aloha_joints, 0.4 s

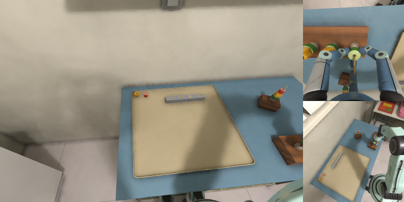R joints 67 30 96 11 51 -130, 188 -479 916, -1 0 -100, 55 84 0, 29, tips 0 -21 146, 20 12 146, -21 12 147. Torso joints 228. Base. Camera 50 201 1469, 61 -7 -79, -11 -99 0
[1.167, 0.525, 1.674, 0.197, 0.891, -2.276, 0.21, 0.000, -0.021, 0.146, 0.020, 0.012, 0.146, -0.021, 0.012, 0.147, 0.228, 0.000, 0.000, 0.000]

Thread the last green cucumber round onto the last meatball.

[1.161, 0.555, 1.696, 0.206, 0.837, -2.283, 0.25, 0.000, -0.025, 0.146, 0.024, 0.015, 0.147, -0.025, 0.013, 0.147, 0.228, 0.000, 0.000, 0.000]
